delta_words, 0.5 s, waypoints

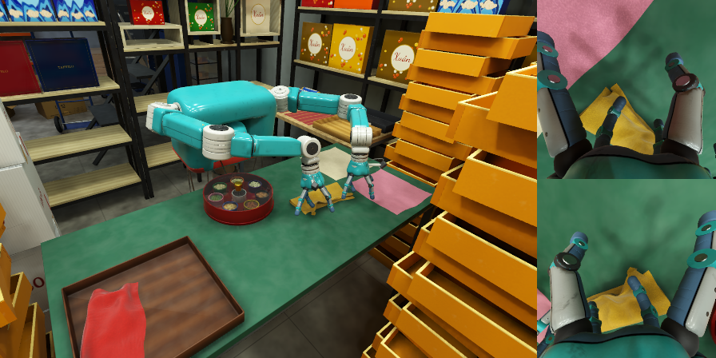R 188 600 815, 21 96 -20, -67 29 68, 68, tips 0 -70 123, 96 0 108, 0 11 123, -83 0 119. L 362 602 922, 9 99 -11, 61 -14 -78, 67, tips 0 70 123, 97 0 108, 0 -10 123, -75 0 122. Base. Camera 648, 2 52 85, 100 -4 0

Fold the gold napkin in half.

R left 16 down 6 away 29 tipaway 4 ccw 3 tipleft 6 close 1t500500500i500500500m500500500r498500499 L left 27 down 4 away 29 tipaway 2 ccw 1 tipleft 1 close 1t500500500i500500500m500500500 B500500500
